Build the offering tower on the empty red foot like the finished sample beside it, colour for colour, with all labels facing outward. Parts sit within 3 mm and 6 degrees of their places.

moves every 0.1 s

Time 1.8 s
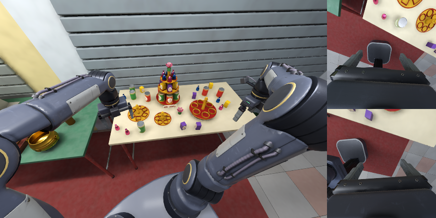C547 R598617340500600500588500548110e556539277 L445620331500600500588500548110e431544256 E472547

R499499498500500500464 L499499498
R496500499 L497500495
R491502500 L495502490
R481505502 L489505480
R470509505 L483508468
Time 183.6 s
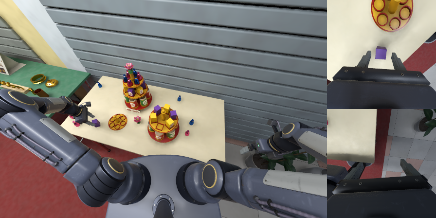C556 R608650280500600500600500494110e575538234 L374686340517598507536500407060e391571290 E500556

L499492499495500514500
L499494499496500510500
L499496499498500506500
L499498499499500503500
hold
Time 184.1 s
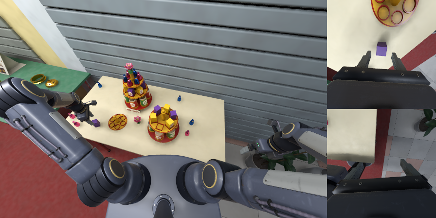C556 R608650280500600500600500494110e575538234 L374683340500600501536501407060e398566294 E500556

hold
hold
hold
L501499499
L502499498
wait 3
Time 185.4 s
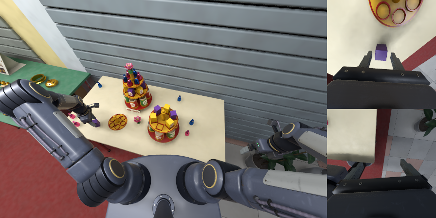C556 R608650280500600500600500494110e575538234 L374692340500600500536500407054e397571298 E500556

L500515500500500500500
L500508500
hold
hold
L500498499500500500476
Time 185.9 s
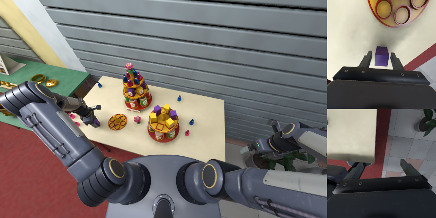C556 R608650280500600500600500494110e575538234 L374696341500600500536500407054e396574300 E500556

hold
L500499499
hold
hold
hold
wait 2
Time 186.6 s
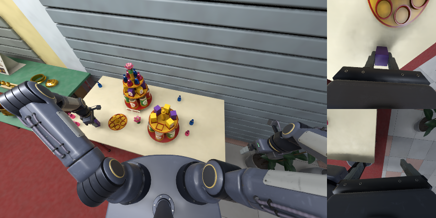C556 R608650280500600500600500494110e575538234 L374696341500600500536500407033e396574300 E500556

L500493499
L500486499
L501476499
L501470499
L500472500501500500500
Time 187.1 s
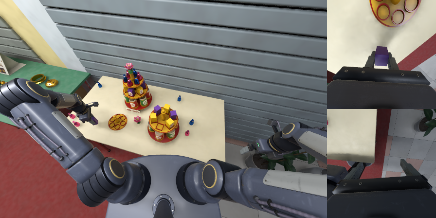C556 R608650280500600500600500494110e575538234 L374686341500600500536500407033e398568296 E500556

L500481499
L500491499
hold
hold
L500499499
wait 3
L500498499
hold
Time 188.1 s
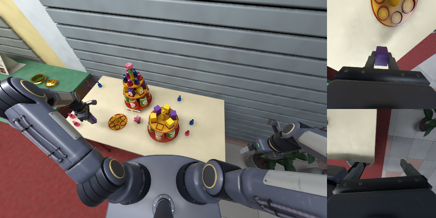C556 R609650280500600500600500494110e575538234 L374682340500600500536500407033e399565294 E500556

hold
hold
L502494499
L505488498
L516480496500497500500
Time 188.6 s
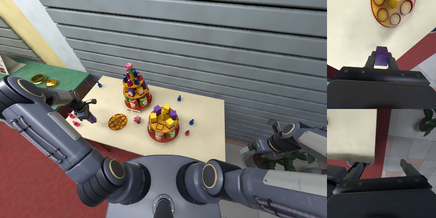C556 R609650280500600500600500494110e575538234 L376679340500600500536500407033e400564293 E500556

L528476495499494500500
L539474493499492500500
L546476491500490500500
L549479489500489500500
L551481489500489500500
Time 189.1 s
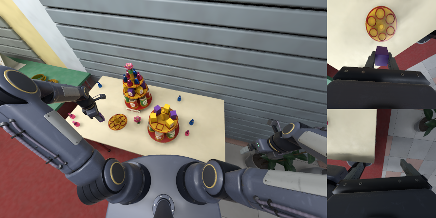C556 R608650280500600500600500494110e575538234 L398667336500600500552500414033e411551287 E500556

L552482488500489500500
L550484487500489500500
L551485486500488500500
L551485485499488499500
L551486483499488499500
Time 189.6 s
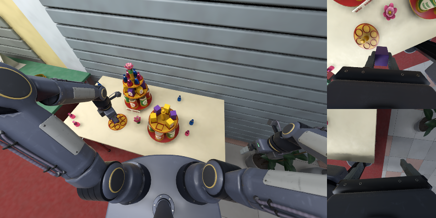C556 R608650280500600500600500494110e575538234 L426659330500600500569500427033e421542279 E500556

L550486482500489500500
L550487482500489500500
L550488482500489499500
L549489482500488499500e515493491
L550489482500488499500
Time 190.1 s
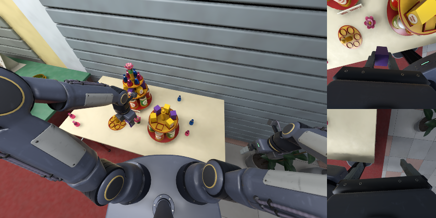C556 R608650280500600500600500494110e575538234 L453652321500600500582501443033e429538272 E500556

L551490484499489500500
L551490486499489500500
L552491491500488499500
L553493496500489499500
L550497503500491499500
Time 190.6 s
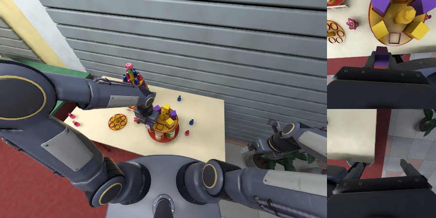C556 R608650280500600500600500494110e575538235 L481648317499600500592500461033e440536274 E500556

L543502509500494499500
L529510509500497499500
L516515507
L507517504
L501515501
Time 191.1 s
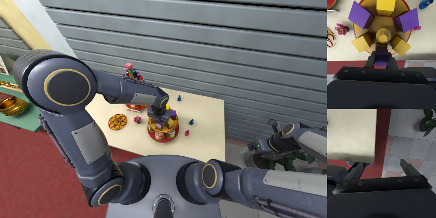C556 R608650280500600500600500494110e575538234 L493654320500600500594500465033e453539283 E500556

L498513499
L498510499
L499506499
hold
hold
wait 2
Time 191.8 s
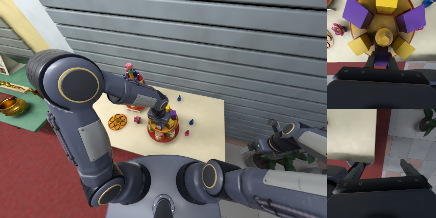C556 R608650280500600500600500494110e575538234 L493658320500600500594500465033e455541286 E500556

hold
L498500500
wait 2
L499499499
hold
L499499499500500500509
hold
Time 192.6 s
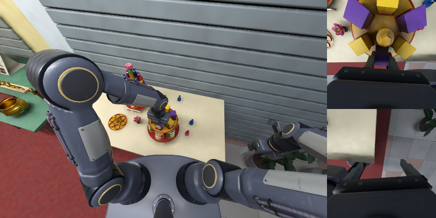C556 R608650280500600500600500494110e575538234 L492658320500600500594500465033e455541286 E500556

hold
hold
L499499499
L499494499
L499487499
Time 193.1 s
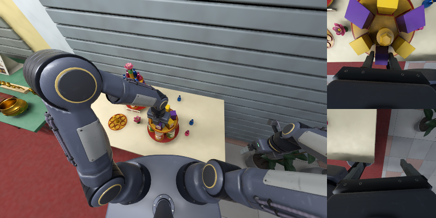C556 R608650280500600500600500494110e575538234 L492658320500600500594500465042e454540285 E500556

L498478499
L494472500
L482476502500500501500
L469484505500500501506
L456494508
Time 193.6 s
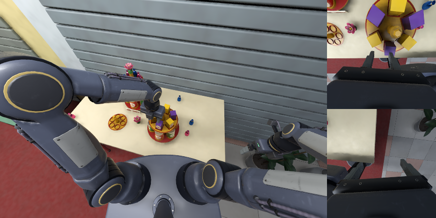C556 R608650280500600500600500494110e575538235 L483646322500600500594500465042e445537278 E500556

L448502510
L447509512
L448514514
L450518515
L452520516
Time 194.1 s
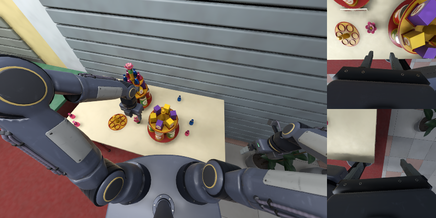C556 R608650280500600500600500494110e575538234 L455653329500600499594500465048e434538278 E500556

L453522517
L452524518
L454524519
L454524519
L454523519
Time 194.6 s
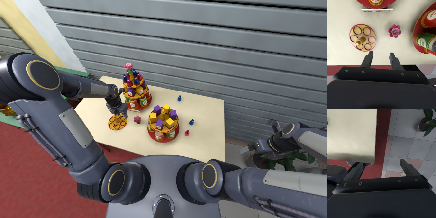C556 R608650280500600500600500494110e575538234 L433665338500600499594500465048e427545289 E500556

L454523518
L458520517
L463517515
L473512510
L483507506
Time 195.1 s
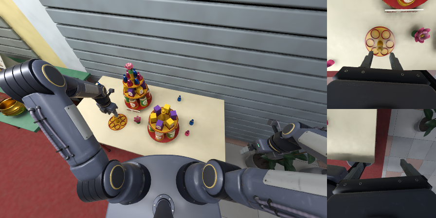C556 R608650280500600500600500494110e575538234 L411675347500600499594500465048e419555299 E500556

L493502503
hold
hold
hold
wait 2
L501499498
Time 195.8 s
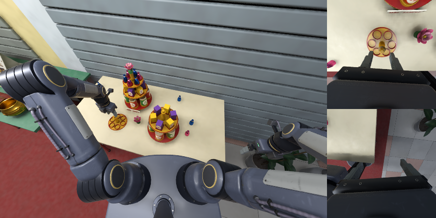C556 R608650280500600500600500494110e575538234 L410676348499600500594500465048e418556299 E500556

hold
hold
hold
L500505499
L500512499
L500520499501500499500
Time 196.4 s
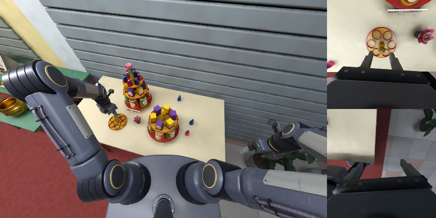C556 R608650280500600500600500494110e575538234 L410678347499600500594500465048e418557301 E500556

L500526499
L500528499
L500527500
L500522499
L500515499
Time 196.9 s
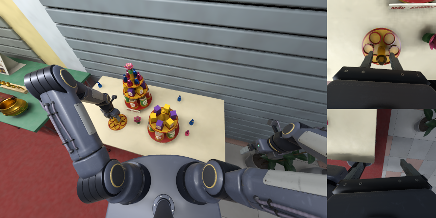C556 R608650280500600500600500494110e575538234 L410693347500600500594500465048e416566308 E500556

L500507499
L500502499
hold
L500499499500500500471
hold
hold
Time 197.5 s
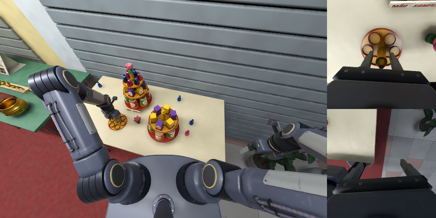C556 R608650280500600500600500494110e575538234 L410695347500600500594500465048e416568309 E500556

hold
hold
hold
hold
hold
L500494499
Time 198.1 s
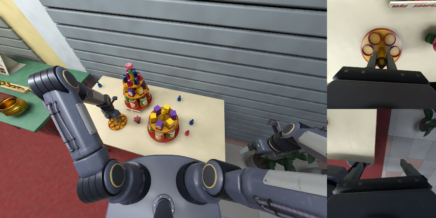C556 R608650280500600500600500494110e575538234 L410694347500600500594500465026e416568309 E500556

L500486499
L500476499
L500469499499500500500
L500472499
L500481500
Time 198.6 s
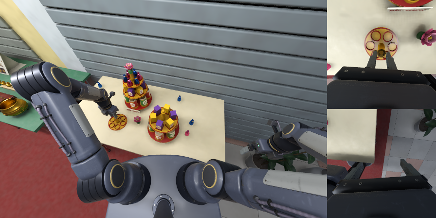C556 R608650280500600500600500494110e575538234 L410682347500600500594500465027e417560303 E500556

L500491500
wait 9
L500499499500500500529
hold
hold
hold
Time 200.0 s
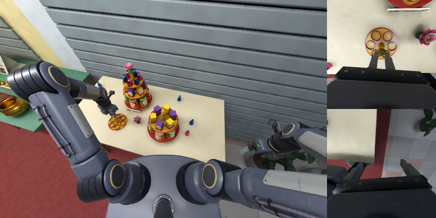C556 R608650280500600500600500494110e575538234 L410681348500600499594500465019e417559302 E500556

hold
hold
hold
L500503499
L500507499
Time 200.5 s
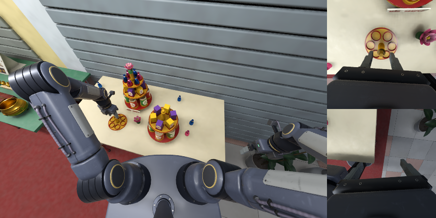C556 R608650280500600500600500494110e575538234 L410682348500600499594500465048e417559302 E500556

L500513499
L500518499501500500500
L499521499
L500522498
L500517499
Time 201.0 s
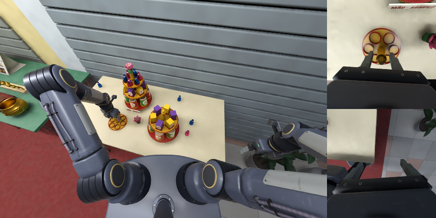C556 R608650280500600500600500494110e575538234 L410691347500600500594500465048e416565308 E500556

L500512499
L500506499
hold
hold
L500499499500500500471
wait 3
